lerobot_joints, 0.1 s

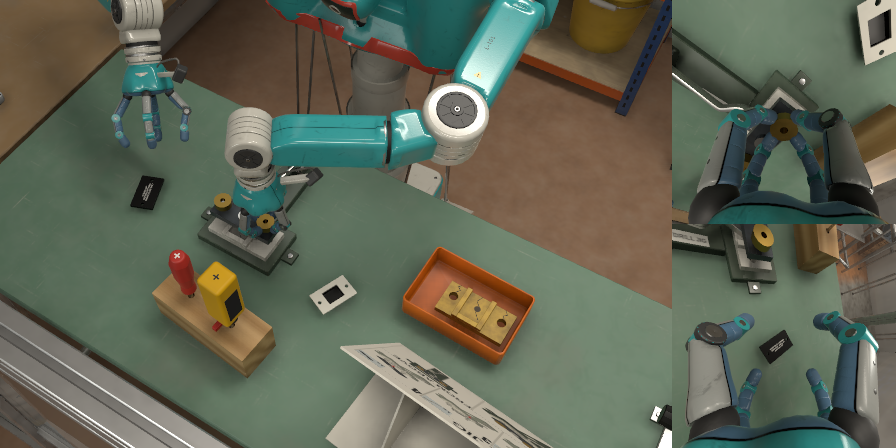R joints 39 62 -39 127 52 -63 119, 476 -203 118, 57 39 -72, 60 -80 5, 84, tips 0 -49 123, 49 0 123, 0 49 123, -49 0 123. L joints 79 20 -65 68 -102 93 143, 516 41 83, 0 1 -100, 14 99 1, 24, tips 0 19 122, 19 0 122, 0 -18 121, -18 0 121. Torso joints 469. Base. Camera 1050 482 1130, -47 -27 -84, -48 88 -2
{"right_j1.pos": 38.9, "right_j2.pos": 61.6, "right_j3.pos": -39.3, "right_j4.pos": 126.8, "right_j5.pos": 51.6, "right_j6.pos": -62.7, "right_j7.pos": 118.5, "right_grip.pos": 67, "right_thumb_x.pos": 0.0, "right_thumb_y.pos": -49.2, "right_thumb_z.pos": 123.0, "right_index_x.pos": 48.8, "right_index_y.pos": 0.0, "right_index_z.pos": 123.2, "right_middle_x.pos": 0.0, "right_middle_y.pos": 48.7, "right_middle_z.pos": 123.1, "right_ring_x.pos": -48.7, "right_ring_y.pos": 0.0, "right_ring_z.pos": 123.0, "left_j1.pos": 79.5, "left_j2.pos": 19.7, "left_j3.pos": -65.0, "left_j4.pos": 68.1, "left_j5.pos": -102.5, "left_j6.pos": 92.9, "left_j7.pos": 143.4, "left_grip.pos": 19, "left_thumb_x.pos": 0.0, "left_thumb_y.pos": 19.1, "left_thumb_z.pos": 122.3, "left_index_x.pos": 19.1, "left_index_y.pos": 0.0, "left_index_z.pos": 121.6, "left_middle_x.pos": 0.0, "left_middle_y.pos": -17.8, "left_middle_z.pos": 121.2, "left_ring_x.pos": -17.9, "left_ring_y.pos": 0.0, "left_ring_z.pos": 121.0, "t1.pos": 469.1, "forward.pos": 0.0, "left.pos": 0.0, "turn_left.pos": 0.0}

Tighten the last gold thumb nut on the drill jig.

{"right_j1.pos": 38.9, "right_j2.pos": 61.7, "right_j3.pos": -39.3, "right_j4.pos": 126.8, "right_j5.pos": 51.5, "right_j6.pos": -62.7, "right_j7.pos": 118.5, "right_grip.pos": 67, "right_thumb_x.pos": 0.0, "right_thumb_y.pos": -49.2, "right_thumb_z.pos": 122.7, "right_index_x.pos": 48.8, "right_index_y.pos": 0.0, "right_index_z.pos": 123.0, "right_middle_x.pos": 0.0, "right_middle_y.pos": 49.0, "right_middle_z.pos": 123.1, "right_ring_x.pos": -49.0, "right_ring_y.pos": 0.0, "right_ring_z.pos": 123.0, "left_j1.pos": 80.5, "left_j2.pos": 20.2, "left_j3.pos": -66.8, "left_j4.pos": 68.3, "left_j5.pos": -100.8, "left_j6.pos": 91.7, "left_j7.pos": 114.7, "left_grip.pos": 7, "left_thumb_x.pos": 0.0, "left_thumb_y.pos": 5.0, "left_thumb_z.pos": 115.1, "left_index_x.pos": 0.2, "left_index_y.pos": 0.0, "left_index_z.pos": 111.6, "left_middle_x.pos": 0.0, "left_middle_y.pos": -0.6, "left_middle_z.pos": 112.2, "left_ring_x.pos": -1.2, "left_ring_y.pos": 0.0, "left_ring_z.pos": 112.1, "t1.pos": 469.2, "forward.pos": 0.0, "left.pos": 0.0, "turn_left.pos": 0.0}
